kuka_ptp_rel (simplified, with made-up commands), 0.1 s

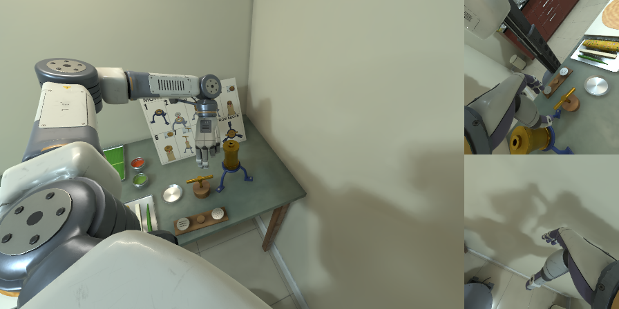R joints 10 138 50 138 -54 85 -84, 290 -200 516, 0 0 -100, 87 -50 0, 96, tips 15 -12 123, 21 106 124, 4 106 125, -13 107 122, -28 104 102. L joints 96 71 -113 92 123 -93 -125, 402 399 190, 0 0 -100, 78 63 0, 61, tips 15 -9 124, 23 -85 125, 6 -84 125, -10 -40 66, -21 -39 59. Torso joints 773. Base. Head 39 47. Camera 112 49 684, 53 42 -74, 62 -78 0

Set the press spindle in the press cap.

R: PTP_REL {A1 -0.04, A2 -0.04, A3 -0.08, A4 0.13, A5 -0.10, A6 -0.10, A7 0.08}
L: PTP_REL {A1 -0.63, A2 1.63, A3 -1.42, A4 0.62, A5 0.34, A6 3.20, A7 0.98}
L: GRIP(60.4)
